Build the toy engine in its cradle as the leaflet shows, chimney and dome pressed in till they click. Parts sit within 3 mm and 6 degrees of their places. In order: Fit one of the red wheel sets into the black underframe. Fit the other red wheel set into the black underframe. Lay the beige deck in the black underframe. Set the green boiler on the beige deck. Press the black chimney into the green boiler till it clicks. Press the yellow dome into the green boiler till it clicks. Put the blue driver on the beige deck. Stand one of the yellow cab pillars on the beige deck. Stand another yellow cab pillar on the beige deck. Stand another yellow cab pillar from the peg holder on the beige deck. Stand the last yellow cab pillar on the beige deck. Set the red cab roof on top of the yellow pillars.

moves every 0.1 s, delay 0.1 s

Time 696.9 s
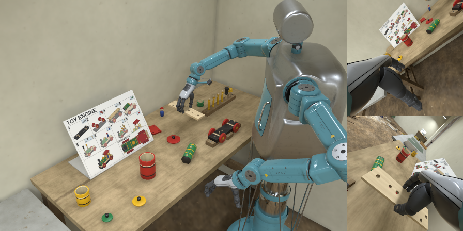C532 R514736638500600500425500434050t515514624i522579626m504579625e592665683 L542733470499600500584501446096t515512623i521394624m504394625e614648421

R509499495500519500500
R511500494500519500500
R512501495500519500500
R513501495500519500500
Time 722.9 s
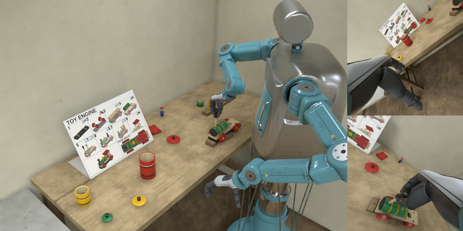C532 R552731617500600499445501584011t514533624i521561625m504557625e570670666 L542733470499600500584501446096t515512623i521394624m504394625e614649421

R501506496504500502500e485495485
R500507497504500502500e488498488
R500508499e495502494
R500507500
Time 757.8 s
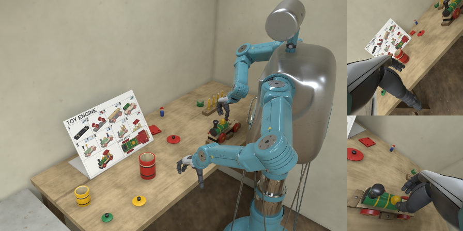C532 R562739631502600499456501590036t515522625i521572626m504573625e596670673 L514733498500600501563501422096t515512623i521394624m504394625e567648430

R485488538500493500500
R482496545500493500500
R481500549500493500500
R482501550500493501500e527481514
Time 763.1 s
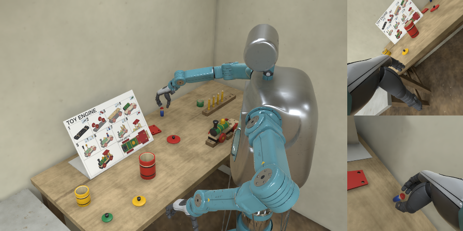C532 R482754679500600500414500551036t515522625i521572626m504573625e573690658 L505750457499600500576501435096t515512623i521394624m504394625e560654401

hold
R495501508500499501500
R491501516
R491503517500499500500
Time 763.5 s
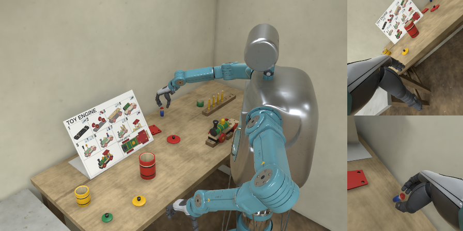C532 R480754681500600500414500550036t515522625i521572626m504573625e571690657 L505750457499600500576501435096t515512623i521394624m504394625e560654401

R494505513
R497505507
R499504502
hold
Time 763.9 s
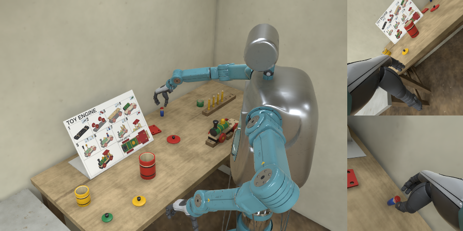C532 R478756685500600500413500550036t515522625i521572626m504573625e567691655 L505750457499600500576501435096t515512623i521394624m504394625e560654401

hold
R500501500
hold
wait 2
R501506501
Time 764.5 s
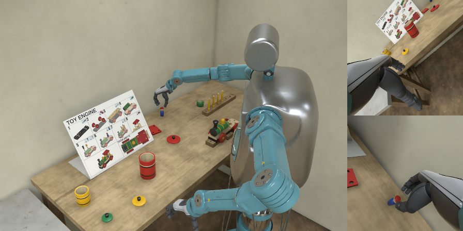C532 R478756685500600500413500550036t515522625i521572626m504573625e567691655 L505750457499600500576501435096t515512623i521394624m504394625e560654401

R501512501
R500516501
R500516500
R500515500
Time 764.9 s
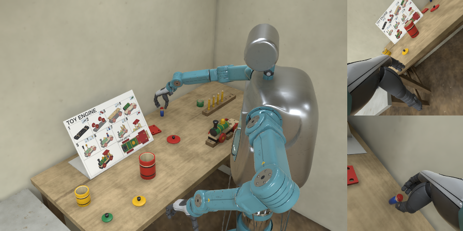C532 R478761685500600500413500550036t515522625i521572626m504573625e566693653 L505750457499600500576501435096t515512623i521394624m504394625e560654401

R500515500
R500513500
R500511500
R500507500
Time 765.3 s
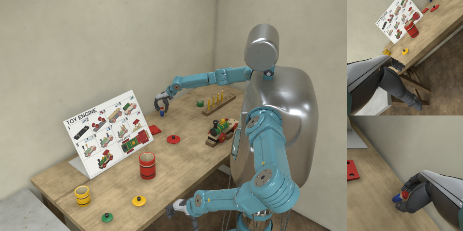C532 R478767685500600500413500550036t515522625i521572626m504573625e564696650 L505750457499600500576501435096t515512623i521394624m504394625e560654401

R500504500
hold
hold
hold
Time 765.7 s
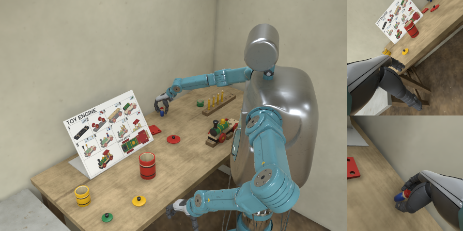C532 R478769685500600500413500550036t515522625i521572626m504573625e563696650 L505750457499600500576501435096t515512623i521394624m504394625e560654401

Rt502510500i500491500m500492501
hold
Ri500492500m500491500
Rm500493499
Ri500496499
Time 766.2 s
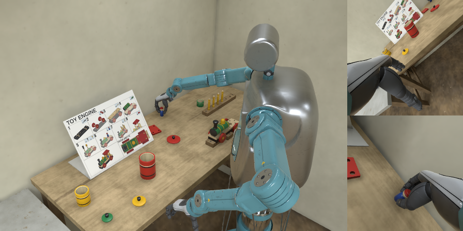C532 R478769685500600500413500550019t516530625i521564626m504563626e563696650 L505750457499600500576501435096t515512623i521394624m504394625e560654401

Rt500504499i500495498
Rt500505499i500494498
Rt500507498i499494498
Rt500508497
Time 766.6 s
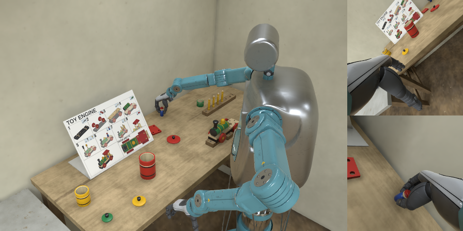C532 R478769685500600500413500550016t516530625i522562625m504560625e563696650 L505750457499600500576501435096t515512623i521394624m504394625e560654401

Rt501509497
hold
hold
R500492500
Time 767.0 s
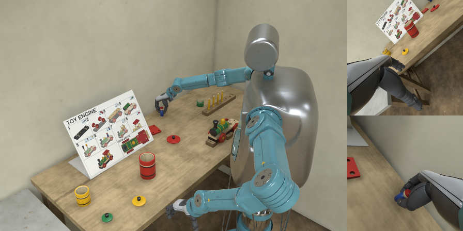C532 R478769685500600500413500550016t515531624i521563625m504560625e563696650 L505750457499600500576501435096t515512623i521394624m504394625e560654401

R501482499
R506471498
R512464496
R522462492500498500500
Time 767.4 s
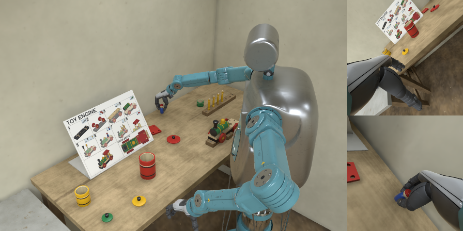C532 R480760685500600500413500550015t515531624i521563625m504560625e570692656 L505750457499600500576501435096t515512623i521394624m504394625e560654401

R532463489500495500500
R540468486499492500500
R543473485499491500500e548469518
R546478483499490499500
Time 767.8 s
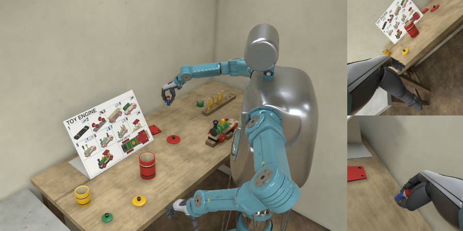C532 R493745680499600501410499543015t515531624i521563625m504560625e590682665 L505750457499600500576501435096t515512623i521394624m504394625e560654401

R548482481499489499500
R549487480499489499500
R549491480499489499500
R549494479499488499500
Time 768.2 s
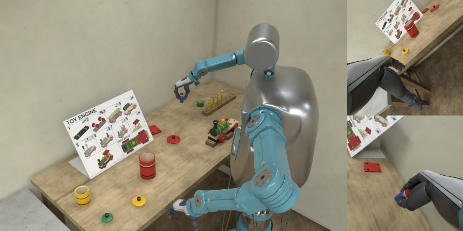C532 R513738672499600501404499529015t515531624i521563625m504560625e609666668 L505750457499600500576501435096t515512623i521394624m504394625e560654401

R549497478499488499500
R550500478499489500500
R550503478499489500500e527465488
R549505477499488499500e524470487
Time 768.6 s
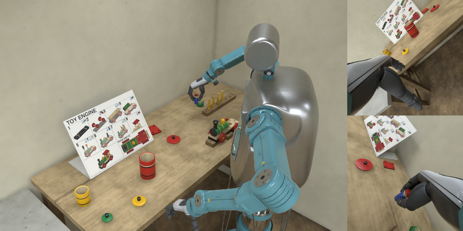C532 R534737663499600501401499513015t515531624i521563625m504560625e622649664 L505750457499600500576501435096t515512623i521394624m504394625e560654401

R548508476499489499500
R547511476499489500500
R546514476499489500500
R546517476499490499500
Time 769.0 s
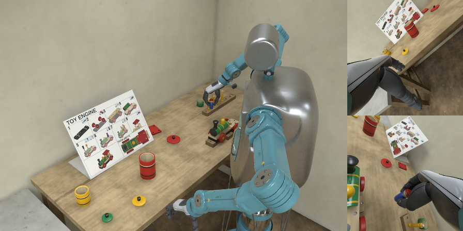C532 R552739655499600501400499498015t515531624i521563625m504560625e629643660 L505750457499600500576501435096t515512623i521394624m504394625e560654401

R544520476500491499500
R538522479500494500500
R529522483
R519519489499499499500
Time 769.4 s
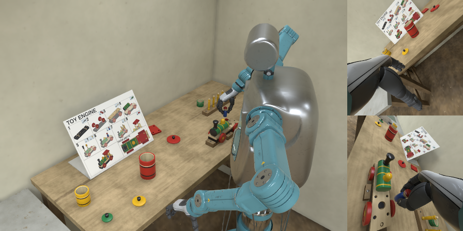C532 R570747646499600501401499486015t515531624i521563625m504560625e639644654 L505750457499600500576501435096t515512623i521394624m504394625e560654401

R509514494
R503509497
R501506499
hold
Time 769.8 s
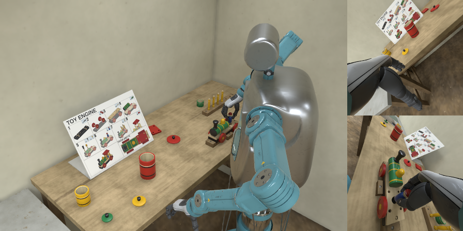C532 R575754642500600500401500485015t515531624i521563625m504560625e644650653 L505750457500600500576501435096t515512623i521394624m504394625e560654401

hold
hold
hold
hold
R501503501501500502500
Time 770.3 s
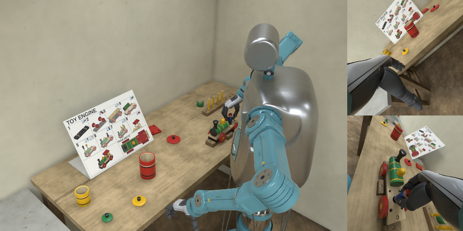C532 R575754642500600500401500485015t515531624i521563625m504560625e644651653 L505750457499600500576501435096t515512623i521394624m504394625e560654401

R501507500502500504500
R501509500
R500509500
R500508500
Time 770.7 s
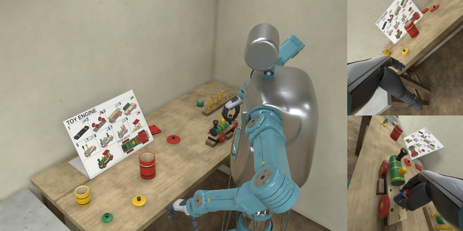C532 R575757642496600502401497485015t515531624i521563625m504560625e647655651 L505750457499600500576501435096t515512623i521394624m504394625e560654401

R500505500
R500502500
hold
hold
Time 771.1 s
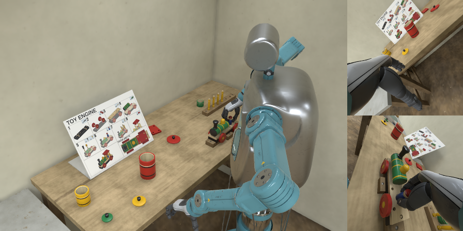C532 R575759642496600502401497485015t515531624i521563625m504560625e647657651 L505750457499600500576501435096t515512623i521394624m504394625e560654401

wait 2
Rt500500501i500499500
Rt500499500i500499500
Ri500501500m500501500
Rt500499499i500502500m500502500
Rt500498500i500503500m500503500
Rt500497500i500503500m500504500
Rt500497500i500503500m500506500
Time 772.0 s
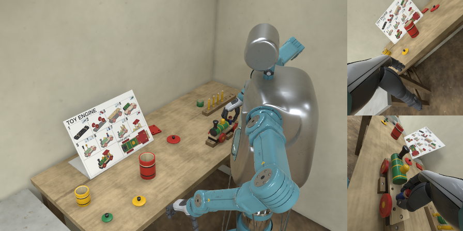C532 R575759642497600502401497485022t515528624i521566626m504563625e647657652 L505750457499600500576501435096t515512623i521394624m504394625e560654401

hold
hold
hold
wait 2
R500493500
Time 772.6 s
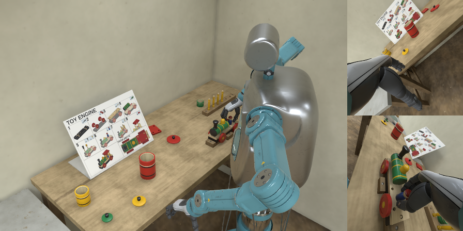C532 R575759642497600502401497485027t515526624i521568626m504568625e647657652 L505750457499600500576501435096t515512623i521394624m504394625e560654401

R500485500
R500478499t500499501
R500474501
R497473508
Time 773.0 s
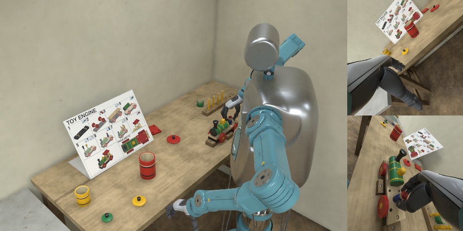C532 R575752642497600502401497485028t515525624i521568626m504568625e646648651 L505750457499600500576501435096t515512623i521394624m504394625e560654401

R492477517
R486489529500501500500
R481501540500502500500
R478506546499503500500
